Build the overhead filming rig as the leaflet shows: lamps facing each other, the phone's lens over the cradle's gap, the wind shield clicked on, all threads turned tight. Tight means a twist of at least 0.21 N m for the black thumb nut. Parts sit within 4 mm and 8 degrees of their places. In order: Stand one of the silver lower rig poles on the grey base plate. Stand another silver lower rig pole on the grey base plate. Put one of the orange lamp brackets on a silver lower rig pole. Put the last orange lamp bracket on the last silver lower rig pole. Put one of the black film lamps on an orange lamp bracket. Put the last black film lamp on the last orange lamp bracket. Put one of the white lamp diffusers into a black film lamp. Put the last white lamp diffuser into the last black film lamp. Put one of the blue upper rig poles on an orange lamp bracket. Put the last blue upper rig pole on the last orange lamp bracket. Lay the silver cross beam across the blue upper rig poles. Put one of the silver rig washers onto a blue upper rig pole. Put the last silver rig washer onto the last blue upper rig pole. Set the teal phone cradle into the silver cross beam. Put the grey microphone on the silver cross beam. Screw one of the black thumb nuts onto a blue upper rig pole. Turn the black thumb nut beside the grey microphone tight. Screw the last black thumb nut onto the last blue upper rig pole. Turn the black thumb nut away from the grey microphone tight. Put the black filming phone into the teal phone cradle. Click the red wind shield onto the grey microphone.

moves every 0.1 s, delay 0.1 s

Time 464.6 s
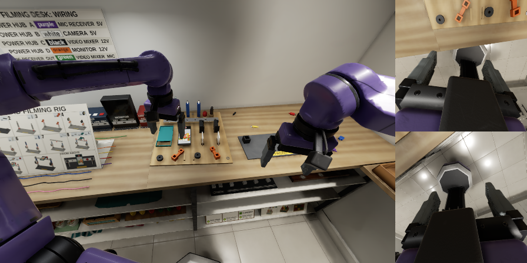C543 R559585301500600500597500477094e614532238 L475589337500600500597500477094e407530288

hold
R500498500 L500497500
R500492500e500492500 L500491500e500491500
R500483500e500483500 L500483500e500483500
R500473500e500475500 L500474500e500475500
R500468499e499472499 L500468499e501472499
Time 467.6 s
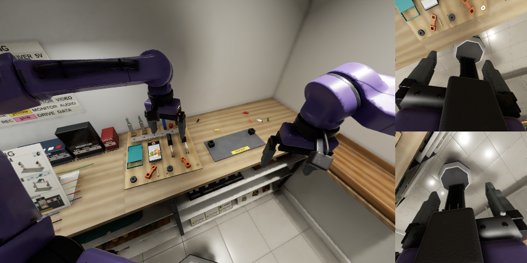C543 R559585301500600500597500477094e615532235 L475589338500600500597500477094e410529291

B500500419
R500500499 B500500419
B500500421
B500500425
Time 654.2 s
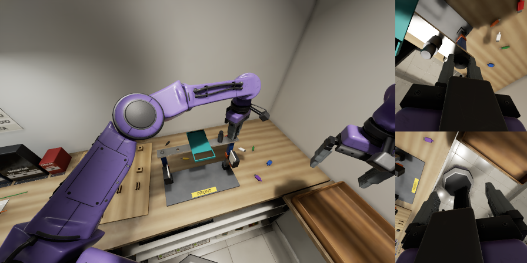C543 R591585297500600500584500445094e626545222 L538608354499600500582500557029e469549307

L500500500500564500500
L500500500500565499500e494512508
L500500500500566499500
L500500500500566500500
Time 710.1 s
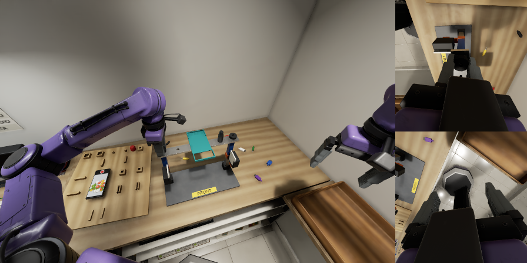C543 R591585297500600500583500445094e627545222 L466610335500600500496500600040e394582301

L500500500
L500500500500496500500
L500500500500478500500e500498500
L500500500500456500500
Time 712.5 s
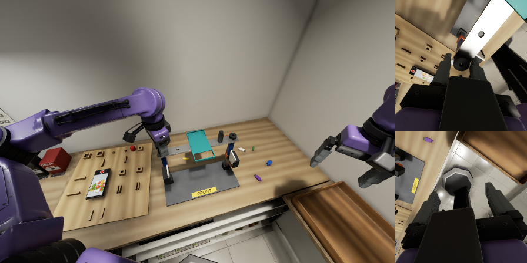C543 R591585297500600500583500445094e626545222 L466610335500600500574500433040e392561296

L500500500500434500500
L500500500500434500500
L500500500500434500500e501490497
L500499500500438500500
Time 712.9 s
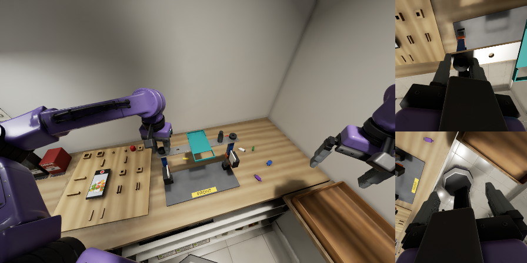C543 R591586297500600500583500445094e627545222 L466610335500600500600500508040e392557295

L500499500500457500500
L500500500500478500500
hold
hold
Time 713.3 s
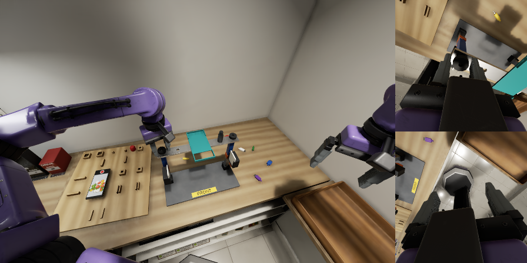C543 R591586297500600500583500445094e626545222 L466610335500600500585500553040e393555295

hold
L500499500500500500460
hold
hold
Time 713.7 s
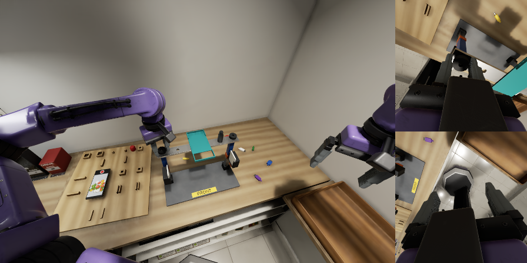C543 R591586297500600500584500445094e626545222 L466610335500600500584500553030e393555295

hold
L500500500500512500500
L500500500500532500500
L500500500500550500500e497511502
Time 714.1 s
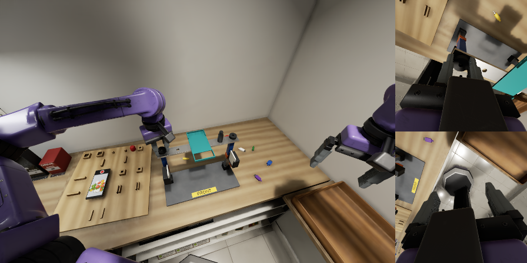C543 R591586297500600500584500445094e626545222 L466610335500600500591500541030e392555295

L500500500500560500500
L500500500500562500500
L499500500500563500500e498513503
L499500500500563500500
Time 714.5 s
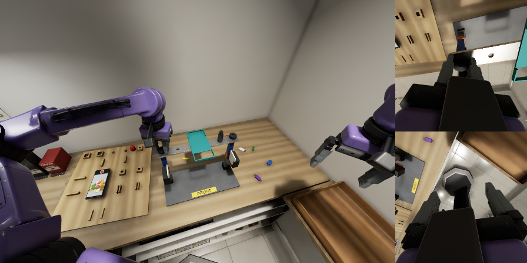C543 R591585297500600500584500445094e626545222 L466610335500600500595500469030e392559296

L499500500500563500500
L500500500500563500500e499511503
L500500500500562500500
L499500500500562500500
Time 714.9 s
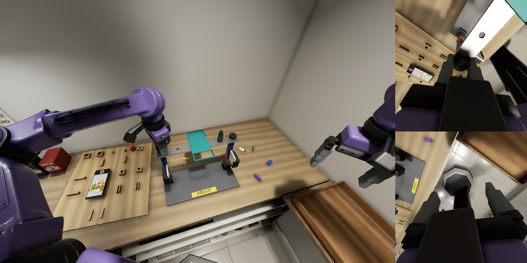C543 R591585297500600500584500445094e626545222 L466610335500600500547500412030e391563297

L499500500500563500500e499511502
L499500500500563500500
L499500500500563500500
L499500500500563500500e501511503
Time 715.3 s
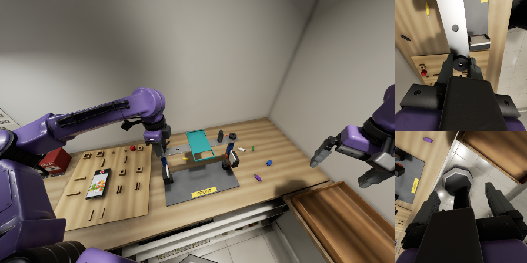C543 R591586297500600500584500445094e626545222 L466610335500600500473500404030e391567298

L500500500500563500500
L500500500501563500500
L500500500501563500500e502511503
L500500500501562500500
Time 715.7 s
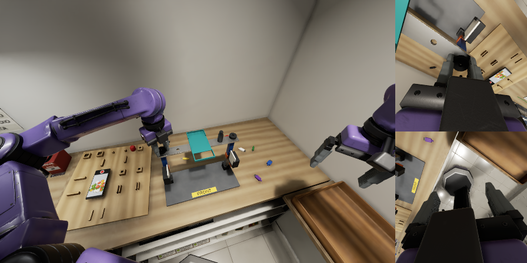C543 R591585297500600500583500445094e627545222 L466610335500600500414500450030e392570299

L500500500500562500500
L500500501500563500500e502511503
L500500501500563500500
L500500500500563500500e502514503
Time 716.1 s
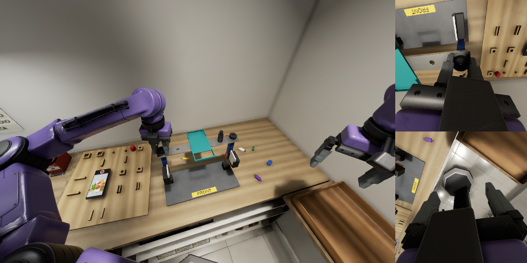C543 R591585297500600500584500445094e627545222 L466611335500600500403500523030e392574299

L500500500501563500500
L500500500501552500500
L500500500500532500500
hold
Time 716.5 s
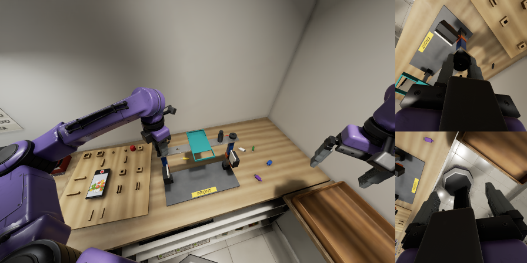C543 R591585297500600500584500445094e626545222 L466610335500600500434500575030e393577300

hold
hold
hold
L501500500500502500515
hold
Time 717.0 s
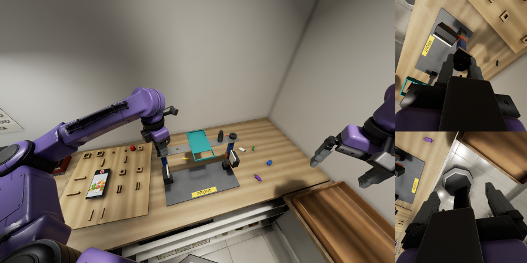C543 R591585297500600500584500445094e626545222 L466610335500600500436500577039e393578300

hold
hold
L499493500
L499480500
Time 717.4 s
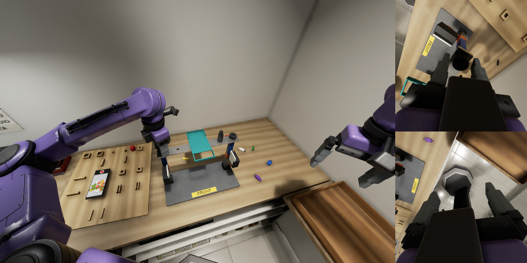C543 R591585297500600500584500445094e626545222 L466610335500600500437500578045e393577300

L492475500500497500500
L481479499500491500500
L467490498500485500500
L455499497500481500500
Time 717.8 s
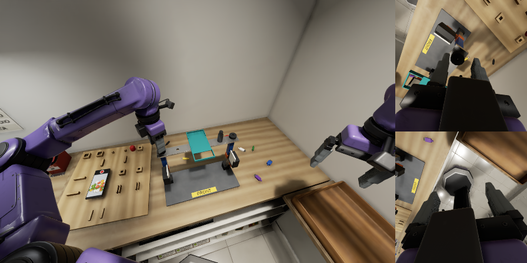C543 R591585297500600500584500445094e626545222 L460603335500600500431500572045e389573297

L450507497500479500540
L451514497500479501540
L453522497500479501538
L454531497500479501500
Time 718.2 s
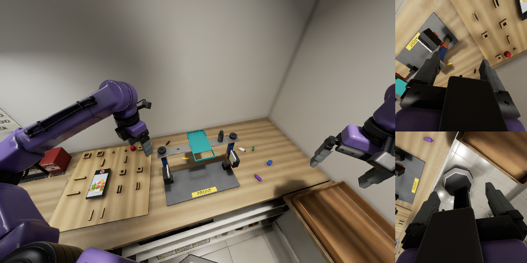C543 R591585297500600500584500445094e627545222 L444607334500600500415500552088e380575284

L453537498500478500500
L451540497500478500500
L450540497500478500500
L450540497500478500500
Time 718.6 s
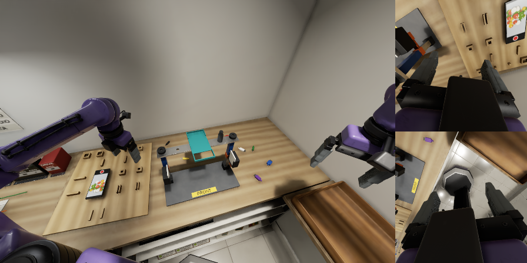C543 R591585297500600500584500445094e626545222 L427621333500600500404500528088e373576269

L450540497500478500500e492496465
L451540497500478501500e494494469
L451540497500479501500e495493473
L450540497500479501500
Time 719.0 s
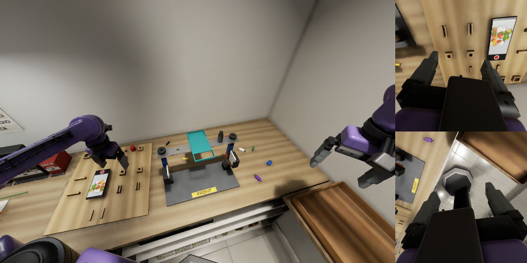C543 R591586297500600500584500445094e627545222 L409635332500600500400500501088e370575258

L450540497501478500500
L450540498501478500500
L451540497501478500500
L451540497500478501500
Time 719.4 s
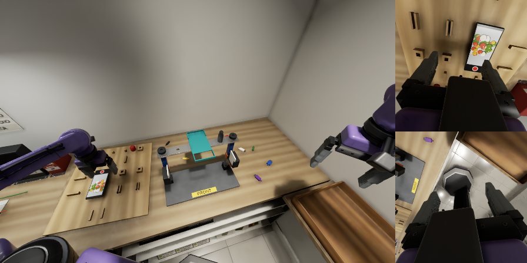C543 R591585297500600500584500445094e627545222 L392649331501600500403501475088e369574253

L460533498500470501500
L476520499500455501500
L491507500501442500500
L499500500501434500500
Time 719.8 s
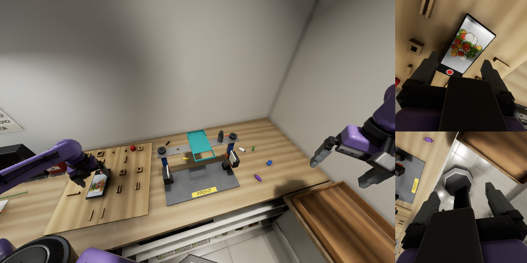C543 R591585297500600500583500445094e627545222 L381658330500600500427500432088e370575252

L501499500500432500500
L501499500500432500500
L500500500500432500500
L500500500500432500500e501495503
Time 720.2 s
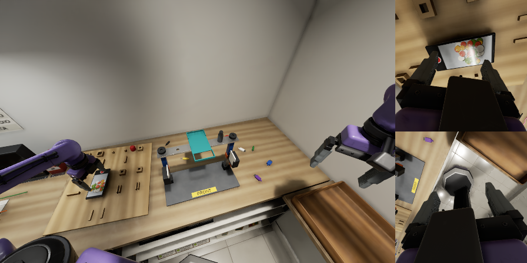C543 R591585297500600500584500445094e626545222 L381658331500600500501500400088e369574252

L500500500500432500500
L501500500500432500500
L501500500500432500500
L500500500500432500500
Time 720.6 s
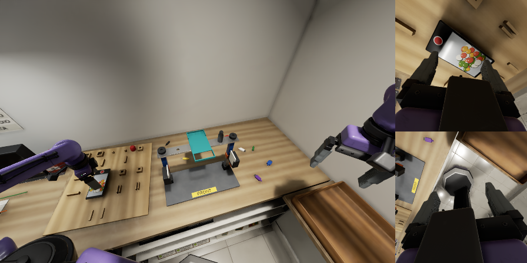C543 R591586297500600500584500445094e626545222 L381658331500600500574500433088e369573253

L500500500500432500500
L500500500500432500500
L500500500500445500500
L500499500500467500500
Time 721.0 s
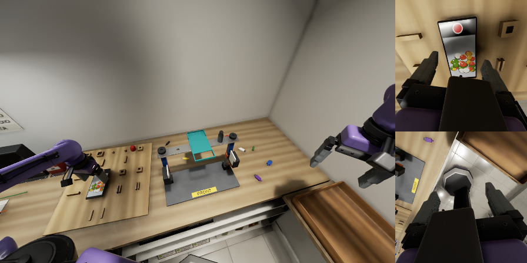C543 R591585297500600500584500445094e627545222 L381658331500600500600500507088e370572253

hold
hold
hold
L500500500500500499500
hold
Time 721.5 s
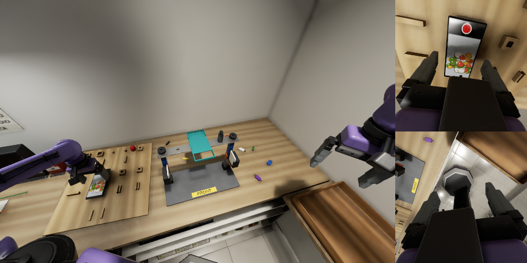C543 R591585297500600500584500445094e627545222 L381658331500600500598500518088e370572253

hold
hold
L500508499
L500515499
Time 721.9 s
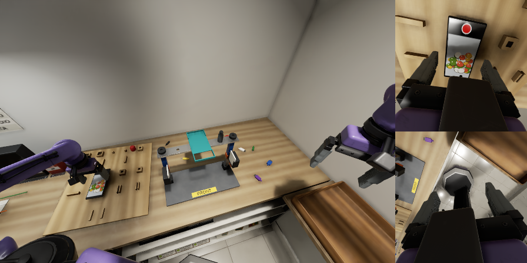C543 R591585297500600500583500445094e626545222 L381658331500600500598500518088e369572253

L500521499
L500520500
L500514500
hold
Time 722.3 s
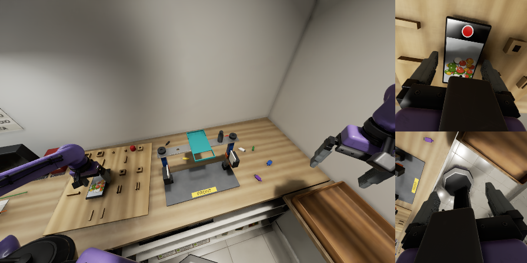C543 R591585297500600500584500445094e627545222 L381665330500600500598500518088e370574255

hold
hold
L500500500500500501460
L500500500500500501460
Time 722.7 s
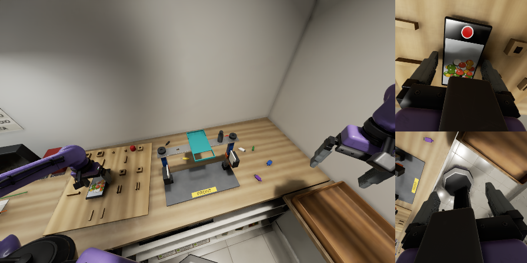C543 R591585297500600500583500445094e626545222 L381665331500600500598500518071e370574256

L500500500500500500460
L500500500500500500490
L500500500500499500490
L500500500500500500490
hold
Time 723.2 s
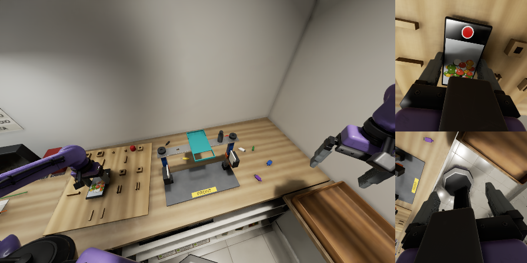C543 R591585297500600500584500445094e626545222 L381665330500600500598500518070e370574256

L500500500500500500500
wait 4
L503487500
L508474501
L522462503
L535458504500499500500e501494500
